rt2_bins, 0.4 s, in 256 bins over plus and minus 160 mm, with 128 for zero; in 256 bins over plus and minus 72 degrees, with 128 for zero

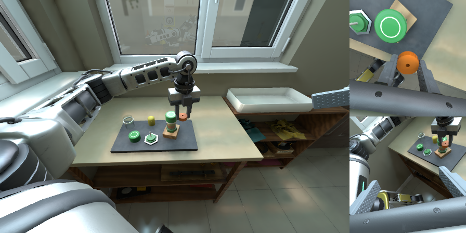R 277 -59 398, -1 86 -52, 98 -10 -19, 110. L 463 208 162, 1 0 -100, 69 -73 0, 37. Camera 114 43 469, 67 39 -63, 51 -86 0

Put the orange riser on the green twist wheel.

0 128 128 128 128 128 128 0 89 185 129 128 128 148 174
